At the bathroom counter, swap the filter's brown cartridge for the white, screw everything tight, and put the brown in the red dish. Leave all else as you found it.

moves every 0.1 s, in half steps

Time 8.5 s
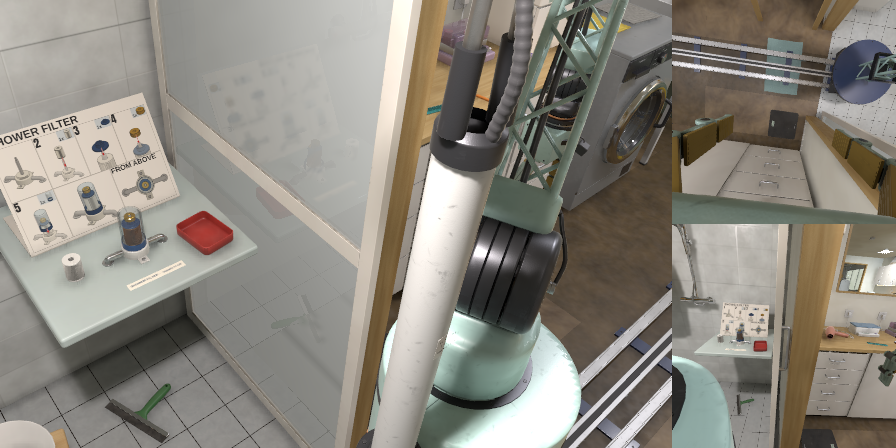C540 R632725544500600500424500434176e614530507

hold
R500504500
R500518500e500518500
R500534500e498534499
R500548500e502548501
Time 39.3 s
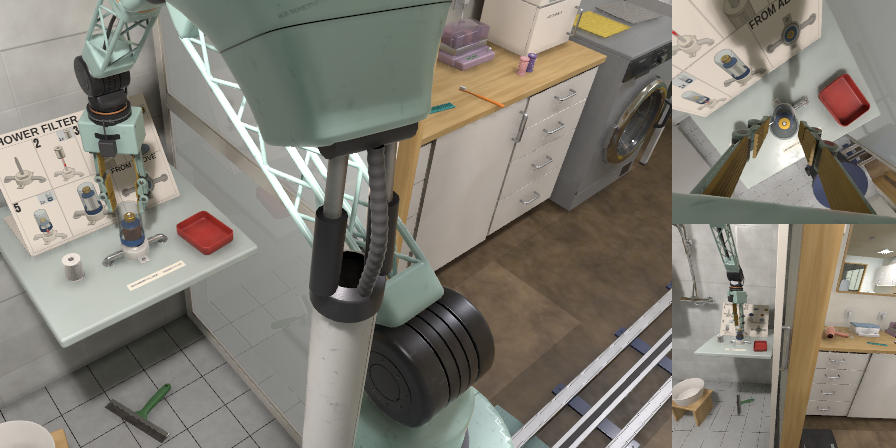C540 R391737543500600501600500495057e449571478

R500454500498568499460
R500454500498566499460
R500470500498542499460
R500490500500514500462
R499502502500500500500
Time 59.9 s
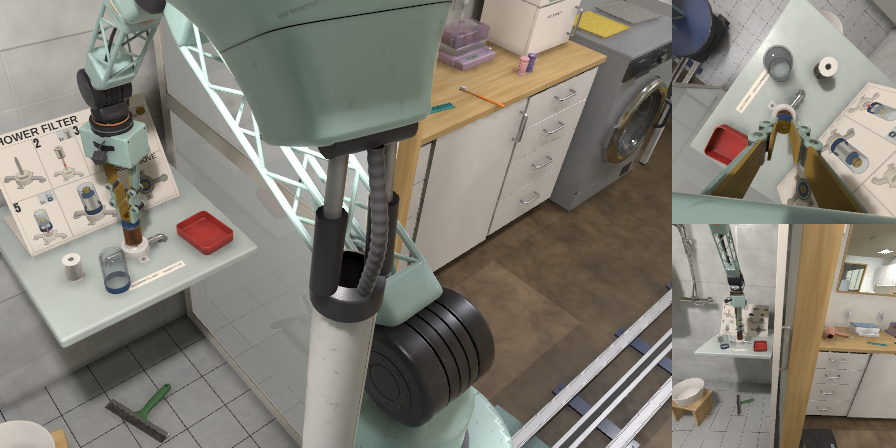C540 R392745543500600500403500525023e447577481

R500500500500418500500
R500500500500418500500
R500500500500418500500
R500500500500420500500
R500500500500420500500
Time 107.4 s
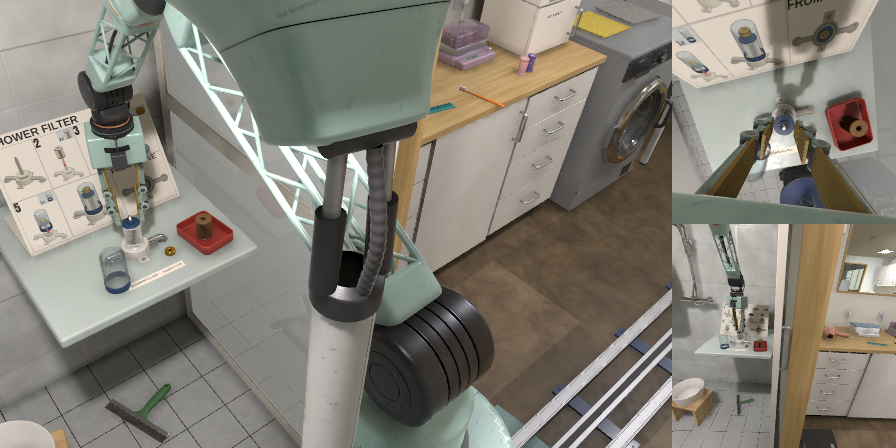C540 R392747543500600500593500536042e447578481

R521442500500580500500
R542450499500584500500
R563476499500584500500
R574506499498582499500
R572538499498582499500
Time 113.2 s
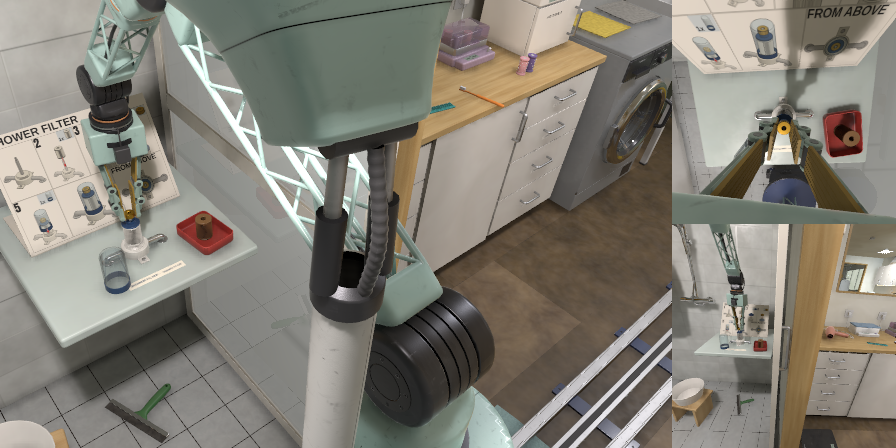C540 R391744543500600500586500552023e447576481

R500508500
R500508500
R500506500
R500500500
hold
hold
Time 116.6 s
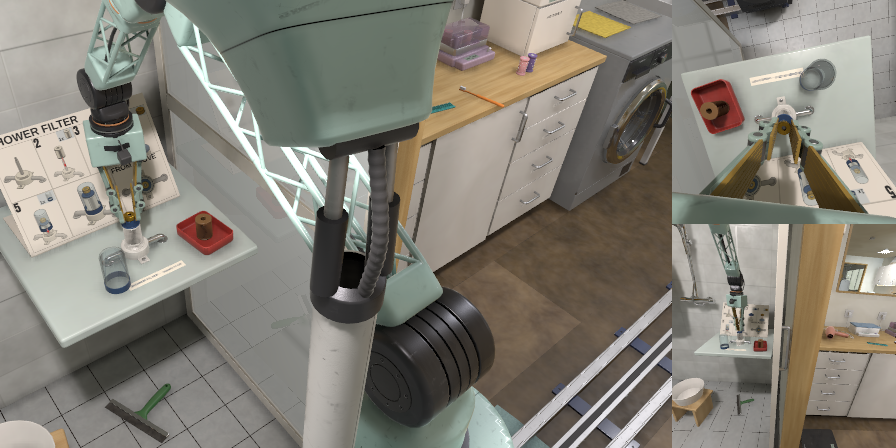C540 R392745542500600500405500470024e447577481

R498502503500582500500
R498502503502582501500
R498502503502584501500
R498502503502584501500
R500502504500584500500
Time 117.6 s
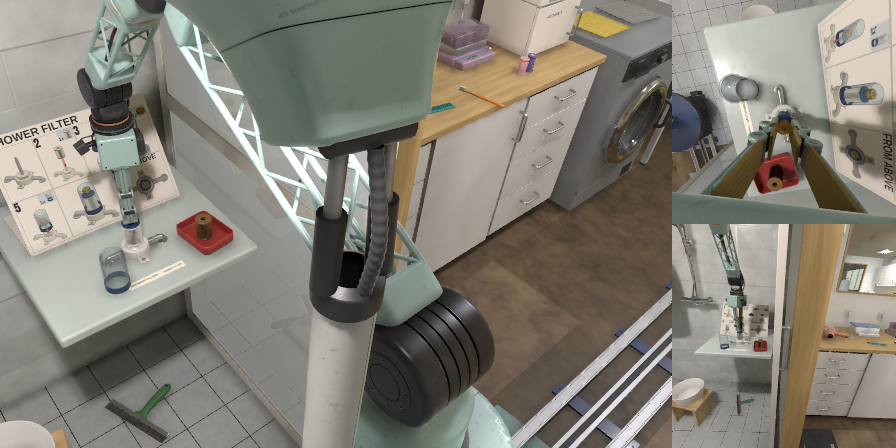C540 R391745542500600500469500595024e447577481

R501502503500584500500
R501502503500584500500
R501502503502582501500
R501502503501582498500
R499502502501574498510
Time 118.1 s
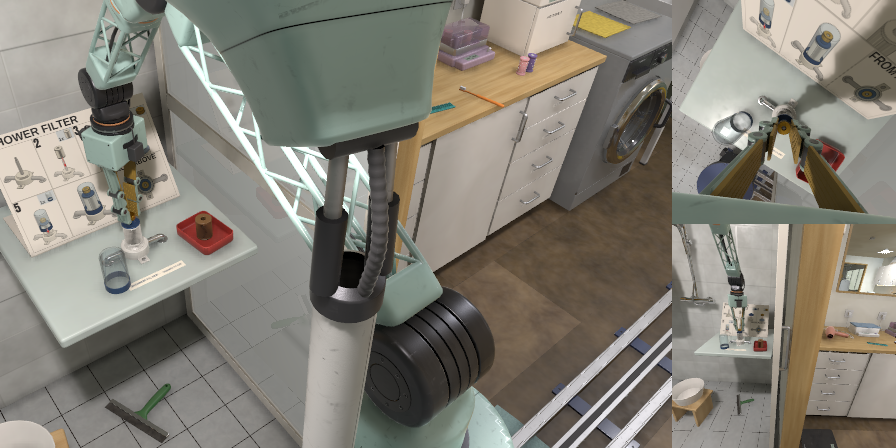C540 R391745543500600500544500590024e447577481

R499502502500542500500
R500502500502514501500
R502500501
R500498500500488500500
R500498500500458500500
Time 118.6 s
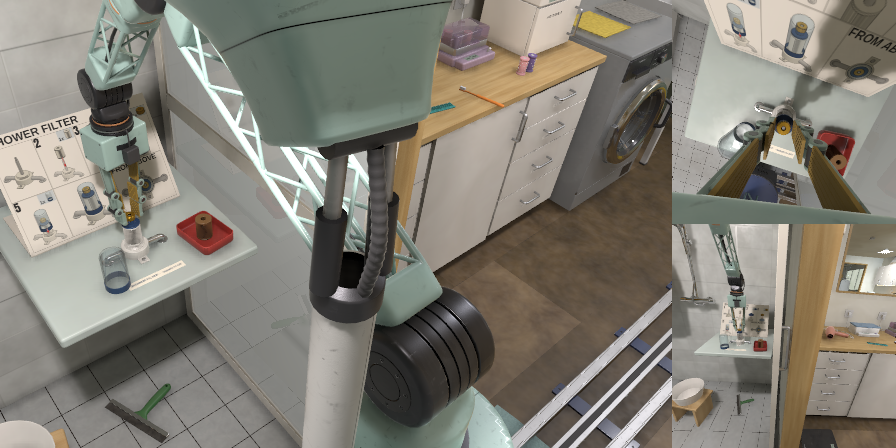C540 R391745543500600500558500581034e447577481

R500500500500430500500
R500500500500418500500
R500500500500418500500
R500500500500418500500
R500500500500418500500
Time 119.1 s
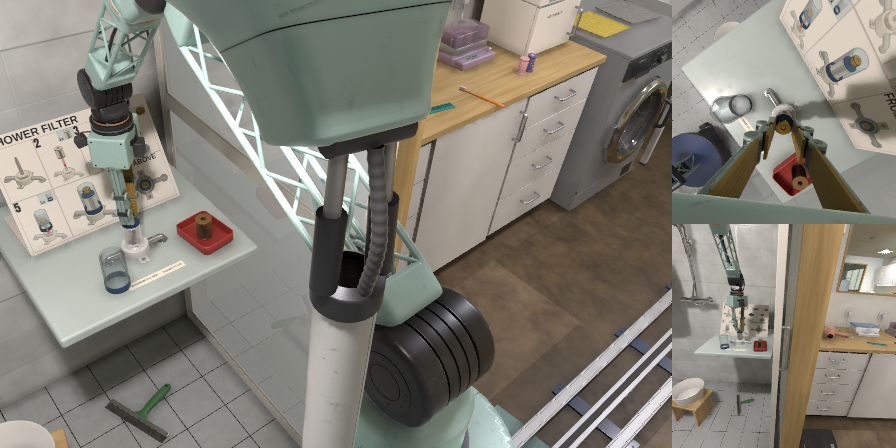C540 R391745543500600500499500600034e447577481

R500500500500418500500
R500500500500418500500
R500500500500418500500
R500500500500418500500
R500500500500418500500
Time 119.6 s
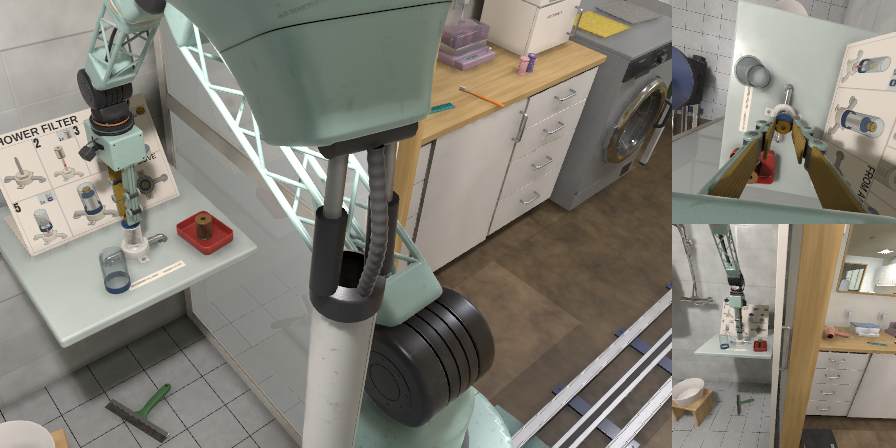C540 R391746543500600500424500566034e447577481

R500498500500418500500
R500500500500420500500
R501500498500420500500
R501500498500418500500
R500500500500418500500
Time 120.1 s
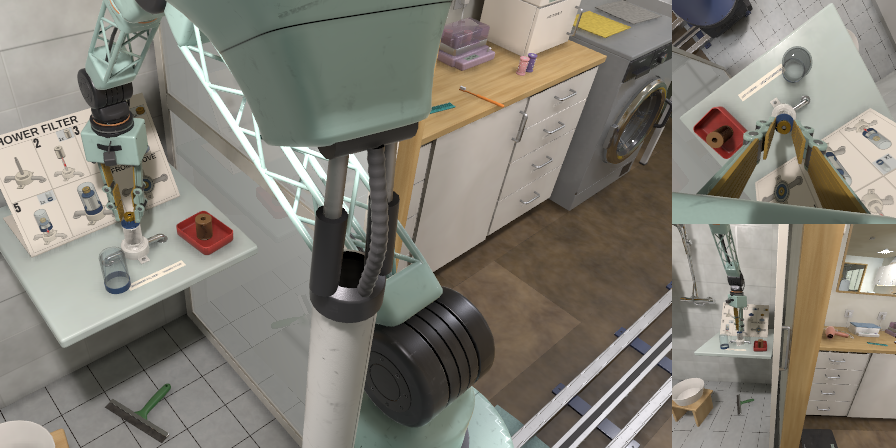C540 R392745543500600500400500495034e447577481

R500500500500418500500
R500500500500420500500
R500500500500418500500
R500500500500418500500
R500500500500418500500
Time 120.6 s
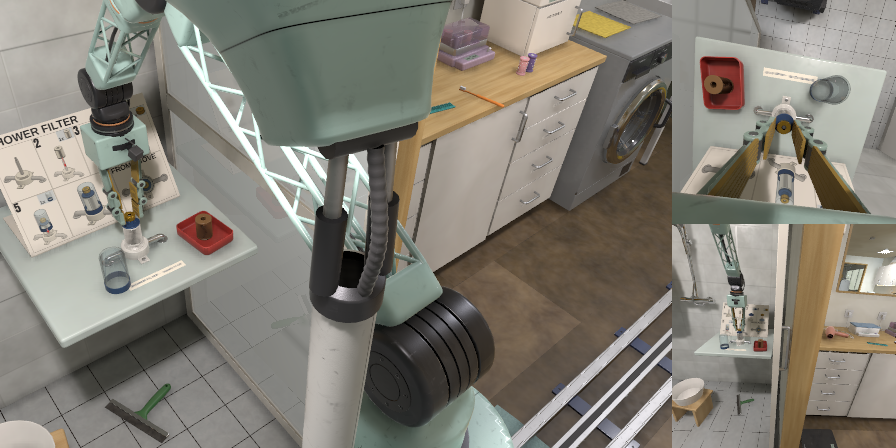C540 R392745543500600500431500427034e447577481

R500500500500418500500
R500500500500420500500
R500500500500418500500
R500500500500418500500
R500500500500418500500
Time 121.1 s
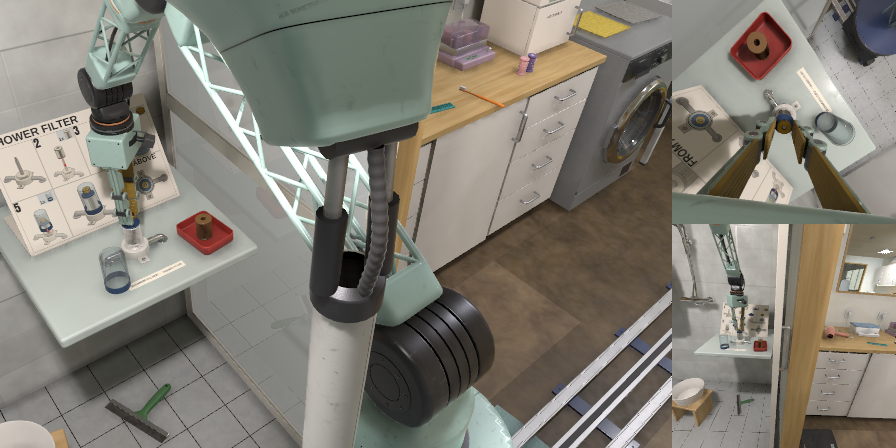C540 R391745543500600500501500400034e447577481

R500500500500418500500
R500500500502418501500
R500500500502418501500
R501500498500420500500
R500500500500434500500
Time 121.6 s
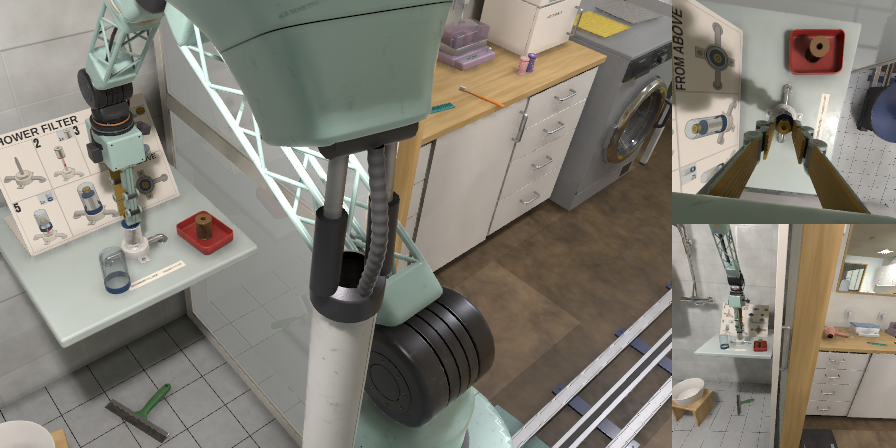C540 R392745542500600500570500429034e447577481

R500500500500466500500
hold
hold
R500500500500502500466
hold
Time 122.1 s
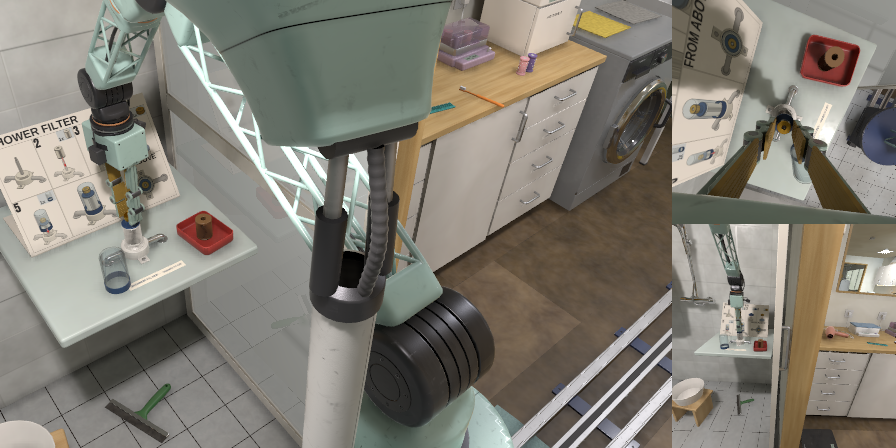C540 R392745542500600500580500440032e447577481

hold
hold
hold
hold
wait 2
R500500500500534500500
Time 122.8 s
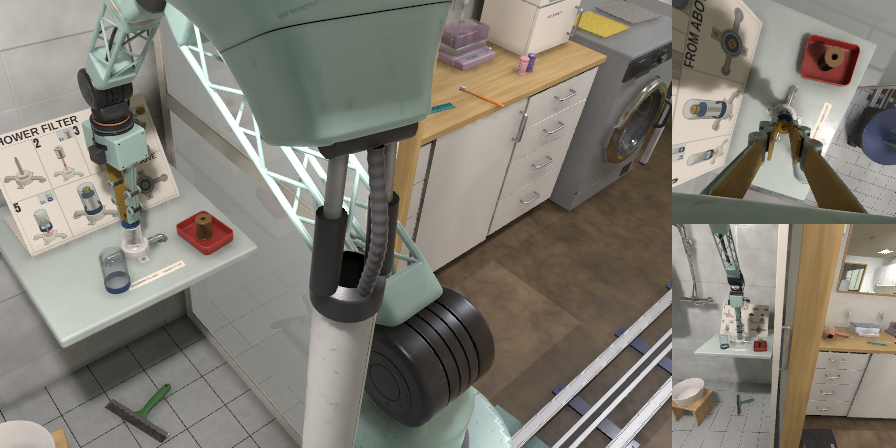C540 R392745542500600500578500438023e447577481

R500500500500568500500
R500500500500582500500
R500500500500580500500
R500500500500582500500
R500500500500582500500
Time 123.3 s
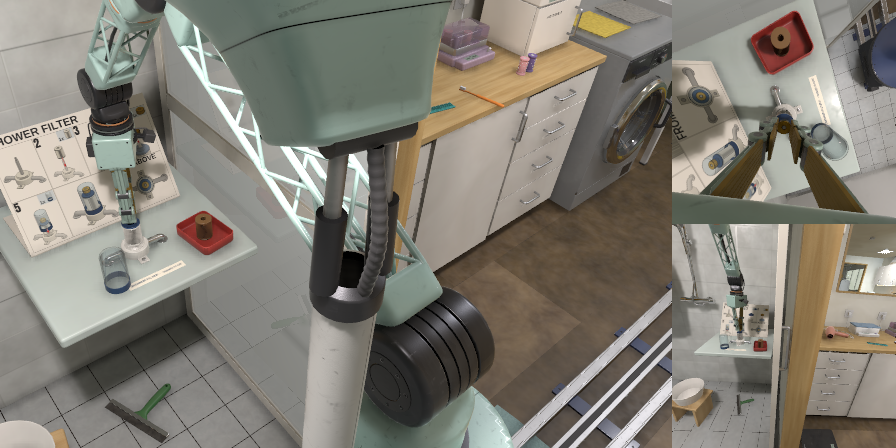C540 R392745542500600500514500401023e447577481

R500500500500582500500
R500500500500580500500
R500500500500582500500
R500500500500582500500
R500500500500582500500
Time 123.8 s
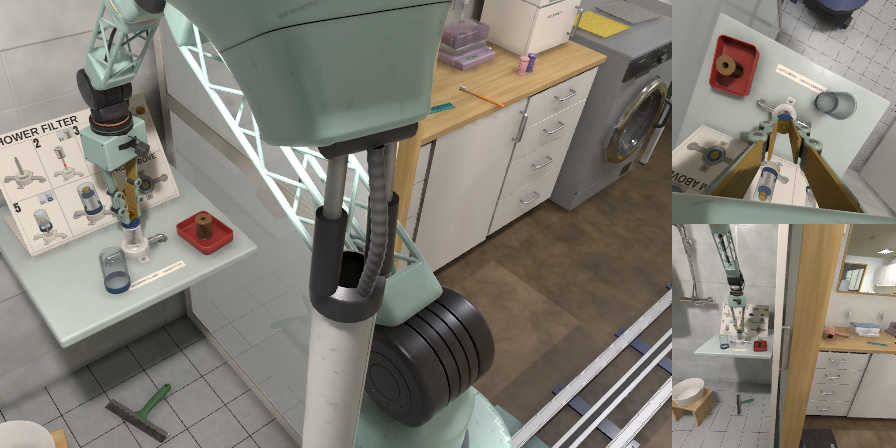C540 R392745543500600500442500419023e447577481

R500500500500582500500
R500500500500582500500
R500500500500582500500
R500500500500582500500
R500500500500582500500
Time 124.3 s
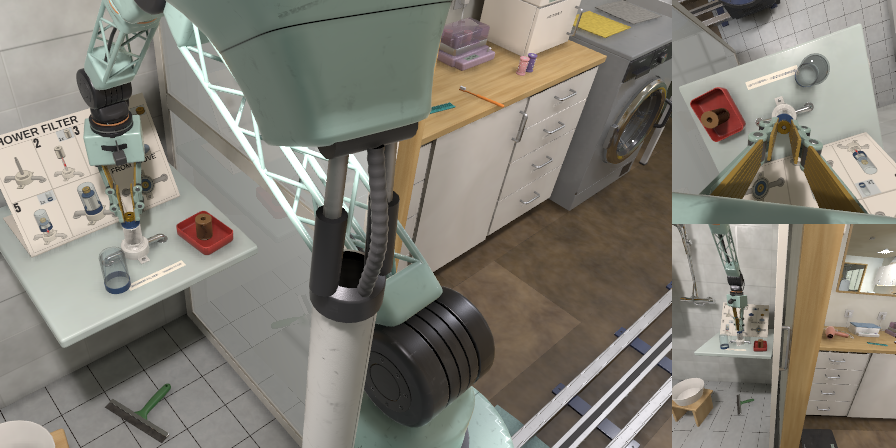C540 R392745543500600500402500482023e447577481

R500502500500582500500
R500502500500582500500
R500502500500580500500
R500502500500580500500
R500502500500582500500
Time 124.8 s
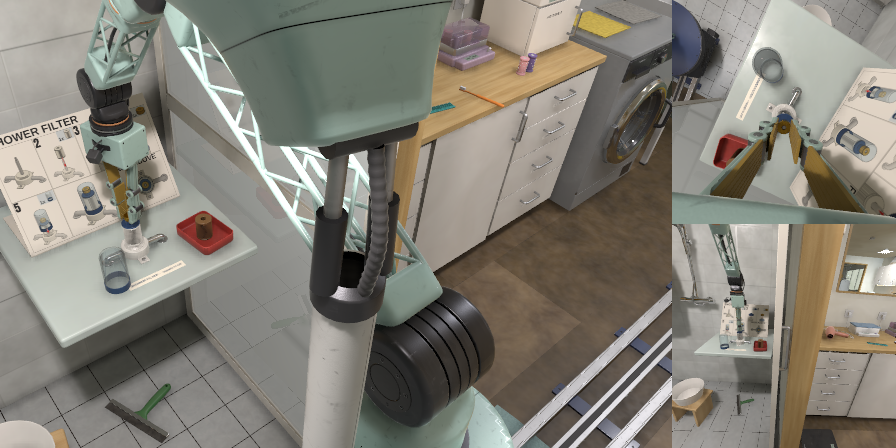C540 R392745543500600500416500554023e447577481

R500502500500582500500
R500502500500582500500
R500502500500582500500
R500502500502582501500
R500502500502582501500
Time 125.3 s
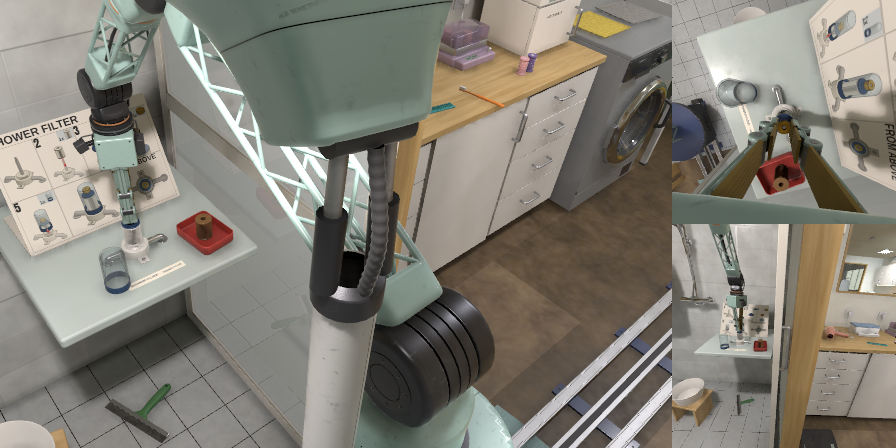C540 R392745543500600500477500597023e447577481

R500502500500582500500
R500502500500582500500
R500502500500582500500
R500502500500582500500
R500502500500570500511
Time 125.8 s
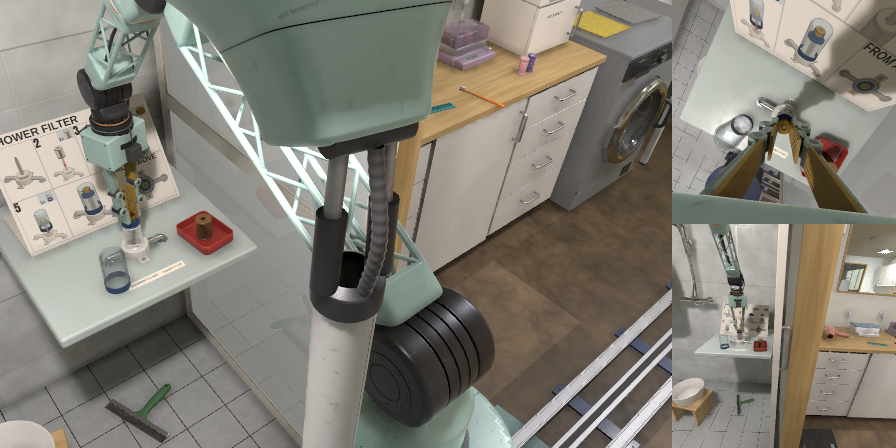C540 R392745542500600500551500586023e447577481

R500502500500540500500
hold
hold
R500498500500490500500
R500498500500460500500
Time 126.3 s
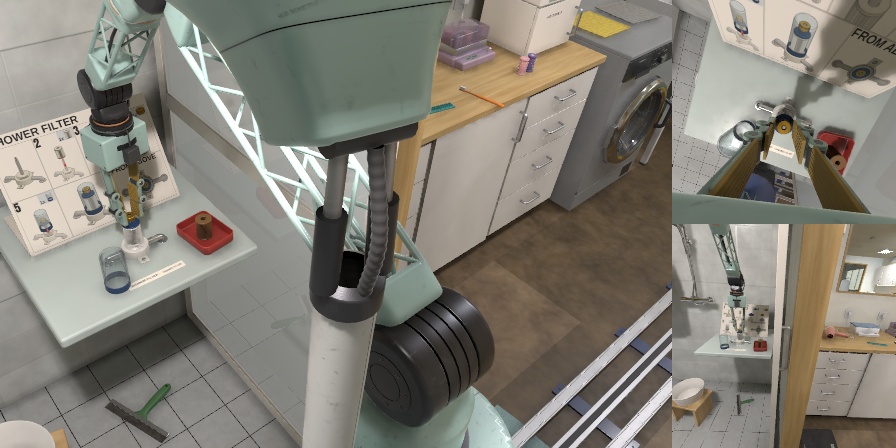C540 R392746542500600500555500583034e447577481

R500500500500430500500
R500500500500418500500
R500500500500418500500
R500500500500418500500
R500500500500418500500
